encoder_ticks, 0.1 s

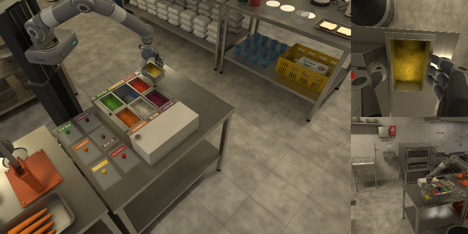R joints 4 58 32 90 -54 50 -23, 633 192 909, 1 1 -100, 56 83 2, 100, tips 0 -64 176, 30 59 178, 0 59 178, -30 59 178. Torso joints 890. Base. Camera 1140 -1083 1929, -18 63 -75, 97 22 -5
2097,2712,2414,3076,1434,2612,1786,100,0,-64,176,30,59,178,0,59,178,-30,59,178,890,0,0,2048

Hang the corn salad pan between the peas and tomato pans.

2135,2642,2439,3110,1460,2653,1740,85,0,-49,176,30,50,178,0,50,178,-30,50,178,890,0,0,2048
